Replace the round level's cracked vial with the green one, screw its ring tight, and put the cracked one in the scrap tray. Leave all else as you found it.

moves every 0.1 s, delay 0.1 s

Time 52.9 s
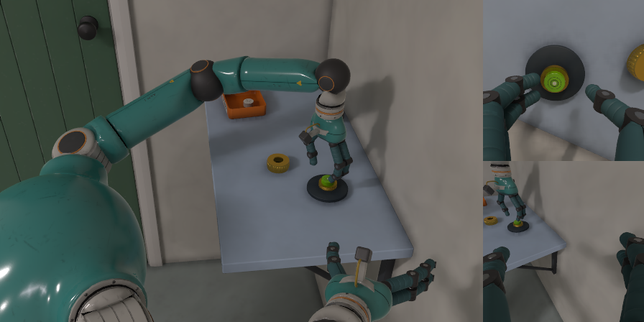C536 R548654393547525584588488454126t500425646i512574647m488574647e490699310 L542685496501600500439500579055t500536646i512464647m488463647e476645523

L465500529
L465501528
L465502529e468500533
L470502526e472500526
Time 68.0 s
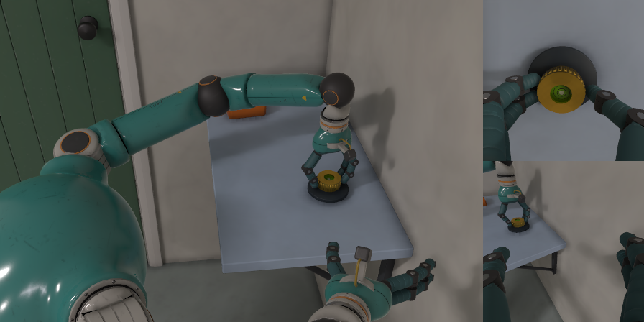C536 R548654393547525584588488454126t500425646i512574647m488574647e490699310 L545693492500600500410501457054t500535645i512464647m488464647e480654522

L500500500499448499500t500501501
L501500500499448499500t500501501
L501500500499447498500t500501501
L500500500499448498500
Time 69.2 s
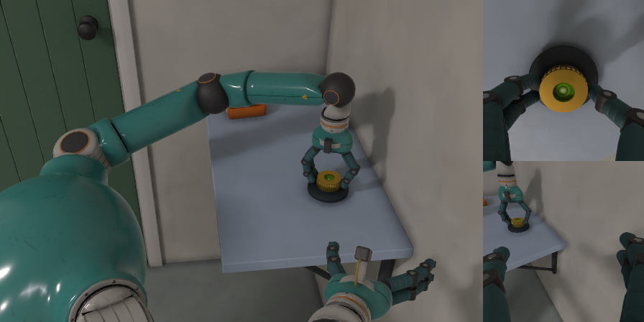C536 R548654393547525584588488454126t500425646i512574647m488574647e490699310 L546693492501600500594500465057t500537646i512463647m488464647e479652521

L500500501499448499500
L500500500499448499500
L500500500499448499500
L500500500499448499500
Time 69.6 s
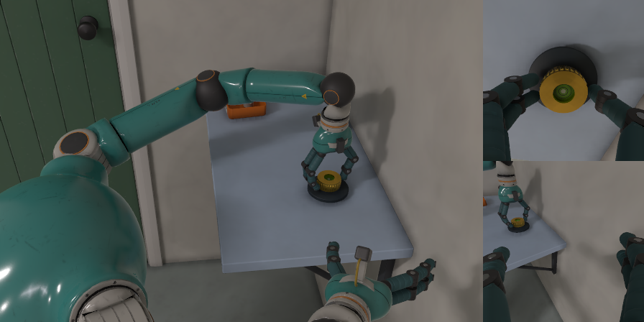C536 R548654393547525584588488454126t500425646i512574647m488574647e490699310 L546693493500600501591499541057t500537646i512463647m488464647e479650521

L500500500499448498500
L499500500499449498500t500496500i500504500m500504500
L499500500499458499500t500495500i500505500m500505500
L500500500499470500500t500495500i500505500m500505500
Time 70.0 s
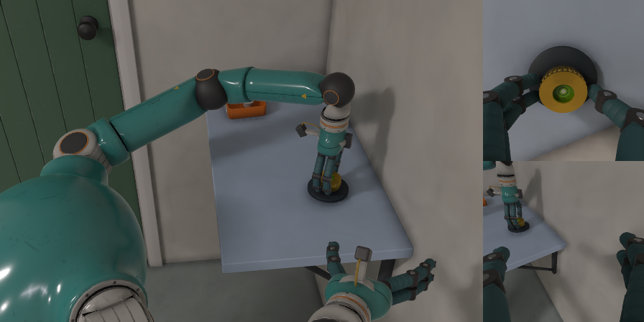C536 R548654393547525584588488454126t500425646i512574647m488574647e490699310 L546693493501600501537499593056t500537646i512464647m488464647e478650521

L500500500499484500500t500495500i500505500m500505500
Lt500495499i500503499m500504499
L499500500500499500500t500487497i500508498m500510498
Lt500480494i500514496m500516496
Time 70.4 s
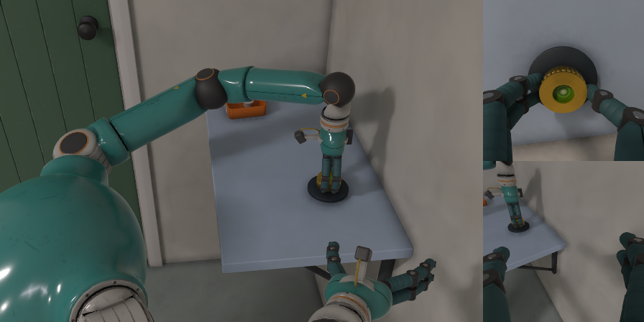C536 R548654393547525584588488454126t500425646i512574647m488574647e490699310 L546693493500600500510500600048t500533646i512469647m488468647e478649521

L500500500i500513497
Lt500480494i500513497m500516496
L500500500500502500500t500482495i500512498m500515497
L500500500500511500500t500483496
L500501500501523500500m500514497
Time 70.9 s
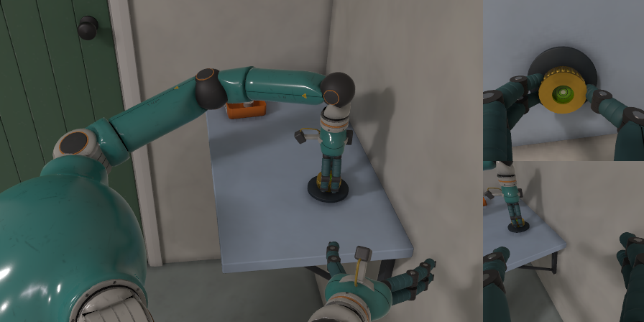C536 R548654393547525584588488454126t500425646i512574647m488574647e490699310 L546693493500600500512500599045t500532645i512470646m488469646e478649521

L500502500501537501500t500484496i500511498
L500503500501547501500
L500503499501551501500i500510498m500513497
L500502499502552501500t500484496
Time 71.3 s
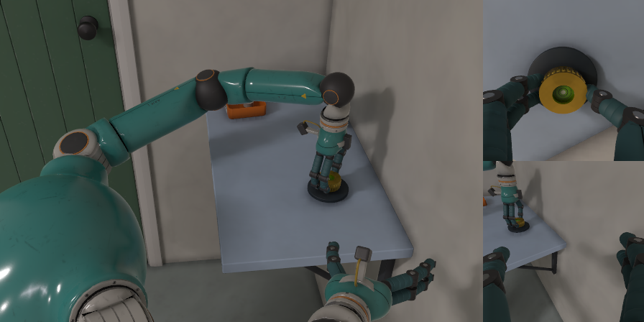C536 R548654393547525584588488454126t500425646i512574647m488574647e490699310 L546693493501600500565500576045t500532645i512470646m488469646e479650522

L500502499502553502500
L500502499502553502500
L500502498501553501500
L500502498501553501500
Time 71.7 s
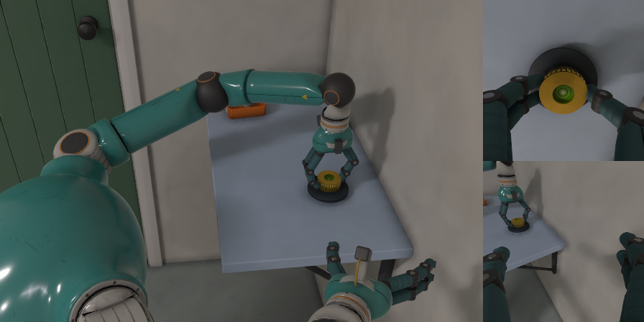C536 R548654393547525584588488454126t500425646i512574647m488574647e490699310 L546693493501600501600499509045t500532645i512470646m488469646e479651521

L499502498501553502500
L499502498502553502500
L499502498501552502500
L499502498501553502500
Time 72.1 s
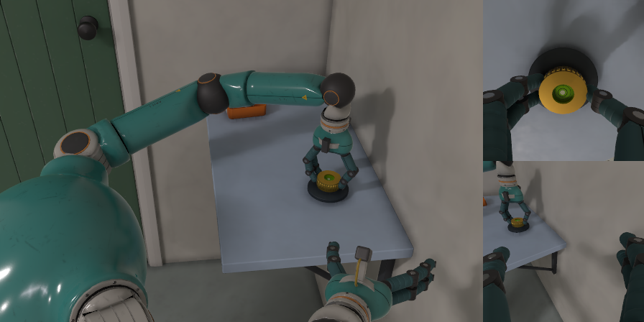C536 R548654393547525584588488454126t500425646i512574647m488574647e490699310 L546693493501600501577500436045t500532645i512470646m488469646e479652521

L498502498501553502500
L498502498502553501500
L498502499502553501500
L498501499502553502500
